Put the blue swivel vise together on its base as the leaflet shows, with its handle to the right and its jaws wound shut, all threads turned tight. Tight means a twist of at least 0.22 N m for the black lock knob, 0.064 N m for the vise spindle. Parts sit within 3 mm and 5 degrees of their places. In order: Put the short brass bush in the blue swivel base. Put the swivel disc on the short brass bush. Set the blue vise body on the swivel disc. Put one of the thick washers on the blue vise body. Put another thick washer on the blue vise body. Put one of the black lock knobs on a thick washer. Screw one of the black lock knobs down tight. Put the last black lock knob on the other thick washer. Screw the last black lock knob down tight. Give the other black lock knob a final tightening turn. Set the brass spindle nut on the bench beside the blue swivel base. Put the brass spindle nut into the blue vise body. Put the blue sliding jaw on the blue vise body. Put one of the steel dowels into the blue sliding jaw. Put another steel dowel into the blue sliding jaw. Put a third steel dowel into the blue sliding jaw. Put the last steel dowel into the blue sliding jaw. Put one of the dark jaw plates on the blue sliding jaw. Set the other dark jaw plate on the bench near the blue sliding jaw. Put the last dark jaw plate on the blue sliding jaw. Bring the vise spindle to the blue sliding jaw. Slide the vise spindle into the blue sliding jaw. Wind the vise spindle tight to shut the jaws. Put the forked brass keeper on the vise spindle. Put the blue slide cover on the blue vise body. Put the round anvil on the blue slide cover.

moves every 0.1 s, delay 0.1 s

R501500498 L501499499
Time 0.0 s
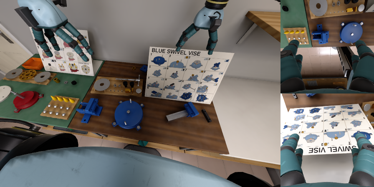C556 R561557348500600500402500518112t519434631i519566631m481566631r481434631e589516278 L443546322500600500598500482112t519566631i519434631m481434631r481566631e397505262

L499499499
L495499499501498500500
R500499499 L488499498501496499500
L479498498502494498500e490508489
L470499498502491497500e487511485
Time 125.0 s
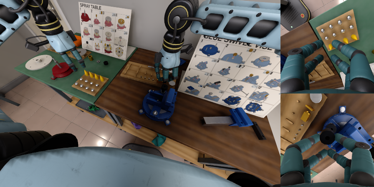C556 R527575320500600501539501408025t518480630i519521631m481507626r481494626e592521280 L433568333500600500434500575016t519517631i519484631m481484631r481516631e386543280

R486481446499465500500
R487482446499465500500
R487487447499465500500
R488500451499469500500e500498499
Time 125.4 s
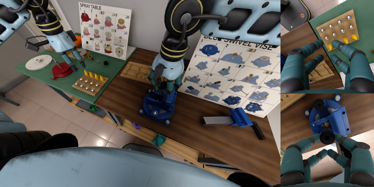C556 R522568301500600501574501433025t518480630i519521631m481507626r481494626e594519277 L433568333500600500434500575016t519517631i519484631m481484631r481516631e387543280

R489515458499474500500e499502503
R493529471498482501500e499508506
R496537483498489501500
R499535492
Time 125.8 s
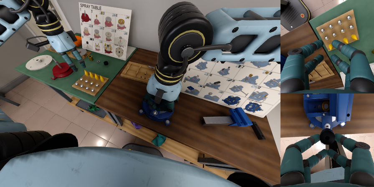C556 R518575288500600500591500458025t518480630i519521631m481507626r481494626e594519278 L433569333500600500434500575016t519517631i519484631m481484631r481516631e387543280

R500528496500498500500
R501516497
R501507498
hold
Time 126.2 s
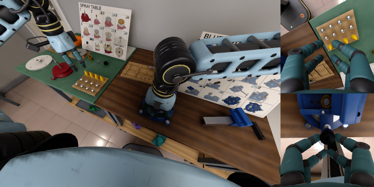C556 R518584286500600500592500461025t518480630i519521631m481507626r481494626e594523280 L433569333500600500434500575016t519517631i519484631m481484631r481516631e386543280

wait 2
R500500499
R500501499
R500503499500500499500
R500503499
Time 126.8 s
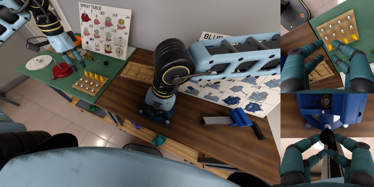C556 R518585286500600500592500461025t518480630i519521631m481507626r481494626e594524280 L433569333500600500434500575016t519517631i519484631m481484631r481516631e386543280

R500503499501500499500i500480493
R501503499
R501503499
R501502499
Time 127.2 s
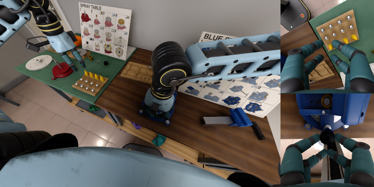C556 R518586286501600500592499461025t518480630i519521631m481507626r481494626e593524281 L433569333500600500434500575016t519517631i519484631m481484631r481516631e387543280

R501502499
R501504499
R501506499
R500506499
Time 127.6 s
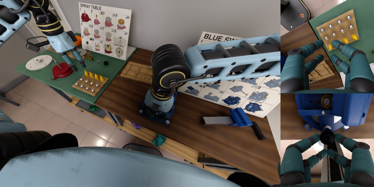C556 R518587286501600500592499461025t518480630i519521631m481507626r481494626e593524281 L433569333500600500434500575016t519517631i519484631m481484631r481516631e386543280

R500506499
R501506498
R501505498
R501502499500500500500
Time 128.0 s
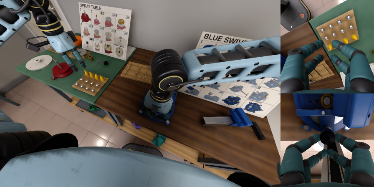C556 R518590286501600500592499461025t518480630i519521631m481507626r481494626e593525282 L433569333500600500434500575016t519517631i519484631m481484631r481516631e386543280

hold
R501499499
Rt500511497i500479492
hold
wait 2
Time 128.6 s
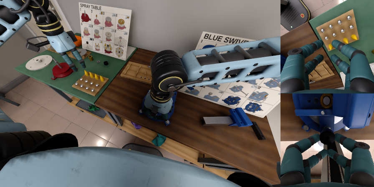C556 R518590286502600500592499461025t518480630i519520631m481507626r481494626e593525282 L433569333500600500434500575016t519517631i519484631m481484631r481516631e386543280

hold
R498500500500517500500t501511497i500482493m500496499r500503499
R496500502501535500500t501509498i500484494m500498500r500501500
R494500505501553500500t500508498i500486495m500500501r500499500
R494500507501563500500t500507499i500487496m500501501r500498501
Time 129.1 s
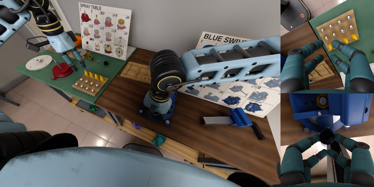C556 R517590287502600500583499444025t519479631i519520631m481507627r481494627e592524282 L433569333500600500434500575016t519517631i519484631m481484631r481516631e386543280

R495500509501568501500t500506499i500489497m500503501r500497501e491485497
R497500510502570501500t500504499i500493498e492483495
R500500510502570500500t500501499i500497499m500501500r500500499e493483494
R502500509501563500500t500499500i500501500e495487494
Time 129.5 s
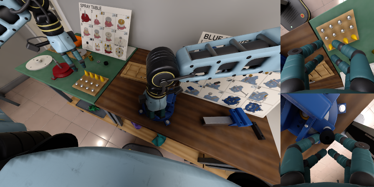C556 R515590290501600500516500401026t518479631i519521631m481509628r481491628e588519281 L433569333500600500434500575016t519517631i519484631m481484631r481516631e386543280

R501500502500521500500t500497500i500503500m500501500r500498500
R500500495500475501500t500497500i500503500m500502500
R501500490499443501500
R502499488499432501500t501500500i500499500m500509501r500492502
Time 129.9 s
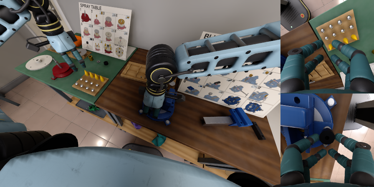C556 R515590292502600500473501404030t518477631i519523631m481510628r481491627e588517280 L433569333500600500434500575016t519517631i519484631m481484631r481516631e387543280

R504499488499429501500t500501500i500499500m500510502r500490503
R506499489500429501500t500505500i500495500m500507502r500492503e510514502
R509500490500429501500m500503502
R509500493500438500500t500502499i500496499m500498500r500502500
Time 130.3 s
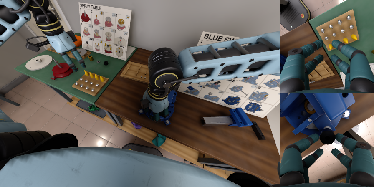C556 R516590288500600500563500422030t518477631i519523631m481518630r481482630e591523282 L433569333500600500434500575016t519517631i519484631m481484631r481516631e386543280

R504500497500479500500t500509496i500483493m500484494r500516494
R497500501500525500500t500518492i500471487m500473487r500528487
R493500505500557500500t500519492i500471486m500474487r500526487
R493499507500568500500t500519493i500472487m500484492r500516492e489483498
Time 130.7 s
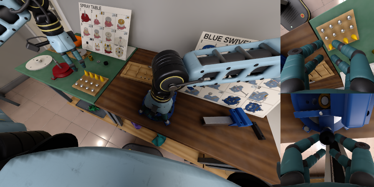C556 R517590287500600500586500449025t518479630i519520630m481507626r481493626e593526282 L433569333500600500434500575016t519517631i519484631m481484631r481516631e386543280

R495499509500571500500t500516494i500474489m500488494r500512494e490482496
R497499510501571500500t500512496i500481493m500492496r500508496
R500499510501571500500t500504499i500493498m500497498r500503498
R502499509501562500500t500499500i500501500m500501500r500499500
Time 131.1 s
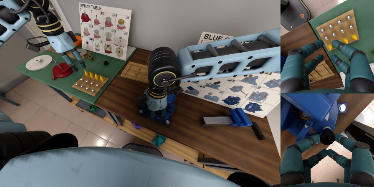C556 R515590290500600500516500401024t518480630i519520630m481506626r481495626e589520281 L433569333500600500434500575016t519517631i519484631m481484631r481516631e386543280

R501499502500521500500t500497500i500503500m500502500r500498500
R500499495500475500500i500502500m500502500
R500499489500443500500
R502500488500432500500e506514505
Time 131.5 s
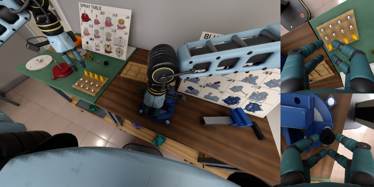C556 R515590292500600500481500402030t518477630i519523631m481508626r481493626e589518280 L433569333500600500434500575016t519517631i519484631m481484631r481516631e387543280

R504500488500429500500t500502500e507514504
R506500489500429500500t500502502i500496501m500510505r500488505e509515503
R508500490500429501500e511515501
R509500493500438500500t500503501i500496500m500509504
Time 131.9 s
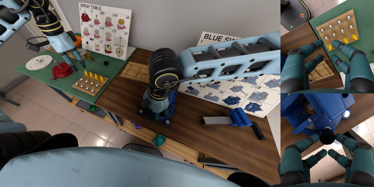C556 R516590288500600500563500422029t518478630i519523631m481510627r481491627e591523281 L433569333500600500434500575016t519517631i519484631m481484631r481516631e387543280

R504500497500479500500t500507497i500487496m500490497r500510497
R497500502500526500500t500515493i500476489m500476489r500525489
R493500505500557500500t500514494i500479491m500479491r500522490
R493499507500568500500t500507498i500488496m500495498r500505498
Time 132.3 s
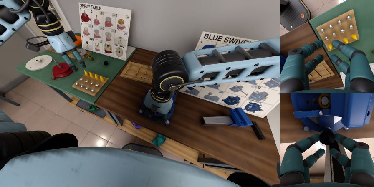C556 R517590287500600500590500455026t518479631i519521631m481513630r481487630e593525282 L433569333500600500434500575016t519517631i519484631m481484631r481516631e386543280

R495499508500570500500t501505499i500489497m500499500r500501500e491483496
R497499510501571500500t500504499i500492498m500500501r500501500
R500499510501571500500t500502499i500497499m500499499r500501499
R502499509501563500500t500500499i500501499m500500499r500500499
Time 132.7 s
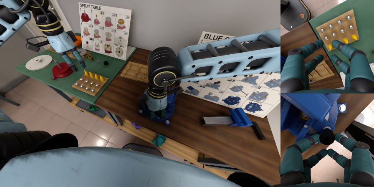C556 R515590290500600500516500401026t518479630i519521631m481507628r481493628e589520281 L433569333500600500434500575016t519517631i519484631m481484631r481516631e386543280

R501499502500521500500t500498500i500503500m500502500r500498500
R500499495500475500500t500497500i500503500m500503500r500497500
R500500489500443500500
R502500488500432500500t500499500i500499500m500503500r500497500
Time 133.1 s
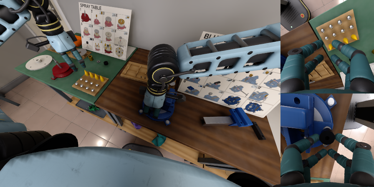C556 R515590292500600500481500402030t518477630i519524631m481508628r481492627e589518280 L433569333500600500434500575016t519517631i519484631m481484631r481516631e387543280

R504500488500429500500t500501500i500499500m500510502r500490502e508514504
R507500489500429500500t500503501i500495500m500509504r500491504e509513502
R509500490500429500500e511514501
R509499493500438500500t500504501e510514501
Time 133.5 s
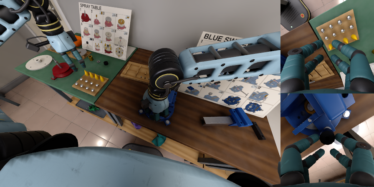C556 R516590288500600500563500422030t518477630i519523631m481516629r481485629e591523281 L433569333500600500434500575016t519517631i519484631m481484631r481516631e387543280

R503500497500479500500t500504499i500493498m500494498r500506498e503505501
R497500502500526500500t500513495i500480492m500480492r500520492
R493500505500557500500t500517492i500473488m500474487r500525487
R493499507500568500500t500513495i500479492m500484493r500515493
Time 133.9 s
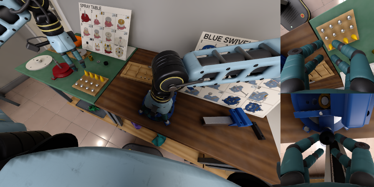C556 R517590287500600500586500448026t518479631i519521631m481513629r481487629e593526282 L433569333500600500434500575016t519517631i519484631m481484631r481516631e386543280

R495499508500570500500t501512497i500481494m500494498r500506498e491484497
R497499510500571500500t500508498i500487496m500497499r500503499e492483495
R500499510501571500500t500503499i500495499m500499499r500501499
R502499509501563500500t500499499i500501499m500501499r500500499
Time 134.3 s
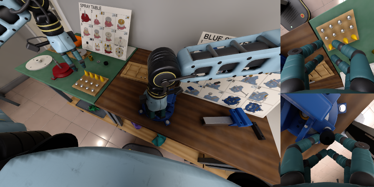C556 R515591290500600499516499401025t518479631i519521631m481506627r481494627e589520281 L433569333500600500434500575016t519517631i519484631m481484631r481516631e386543280

R501499502501521500500t500497500i500503500m500503500r500498500
R500499495500475501500r500498500
R500500489500443500500t500498500i500502500r500498500
R502500488500432500500i500499500
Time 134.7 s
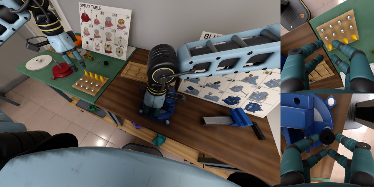C556 R515590292500600500481500402030t518477630i519523631m481509627r481492627e589518280 L433569333500600500434500575016t519517631i519484631m481484631r481516631e387543280

R504500488500429500500t500502500i500499500m500502500r500497500e507514504
R506500489500429500500t500503500i500495500m500510504r500490504e509513502
R508500490500429500500t500503501e510515502
R509500493500438500500t500499500i500499500m500506503e510514501
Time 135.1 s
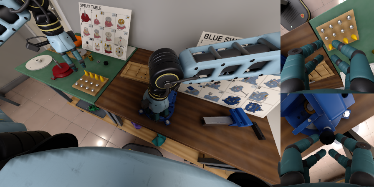C556 R516590288500600500554500416030t518477630i519523631m481510627r481490627e591523281 L433569333500600500434500575016t519517631i519484631m481484631r481516631e387543280

R504500497500479500500t500507498i500487496m500489497r500510498e504504500
R497500502500525500500t500516494i500475489m500476489r500523490
R493500505500557500500t500520492i500471486m500472486r500528486
R493499507500568500500t501516494i500475489m500484491r500517491
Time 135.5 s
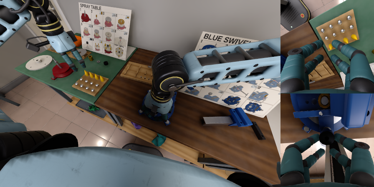C556 R517590287500600500586500449025t518479630i519520631m481508628r481491628e593525282 L433569333500600500434500575016t519517631i519484631m481484631r481516631e386543280

R495499509500571500500t501514495i500478491m500490495r500511495
R497499510501571500500t500509497i500485494m500494497r500507497e492484496
R500499510501571500500t500503499i500495498m500498499r500502499e493483494
R502499509501562500500t499499500i500501500m500501500r500499500e495485494
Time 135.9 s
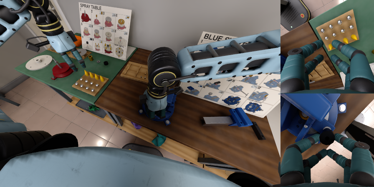C556 R515591290500600499516500401024t519480630i519520631m481505626r481494627e590521281 L433569333500600500434500575016t519517631i519484631m481484631r481516631e387543280

R501499502500521500500t500497500i500503500m500503500r500497500e499495498
R500499495500475500500t500497500
R500500490500443500500
R502500488500432501500i500499500m500506501r500494501
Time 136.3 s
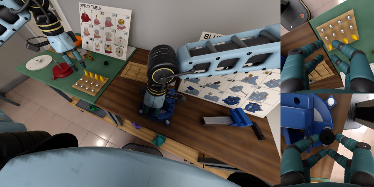C556 R515590292500600500473500404030t518477630i519523631m481507627r481492627e589518280 L433569333500600500434500575016t519517631i519484631m481484631r481516631e387543280

R504500487500429501500t500501500i500499500m500511502r500490502
R507500489500429500500t500501501i500499500m500512503r500489503
R509500491500429500500i500501500m500510503r500491503e509513501
R509500493500434500500r500494502
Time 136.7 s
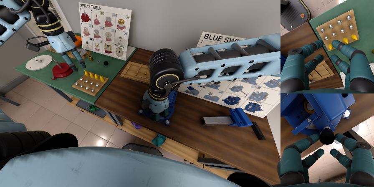C556 R516590288500600500563500422030t518477630i519523631m481516628r481484629e592524282 L433569333500600500434500575016t519517631i519484631m481484631r481516631e386543280

R507499495500455500500m500504501r500496501
R504500497500478500500
Rm500502501
Rt500499500r500499500
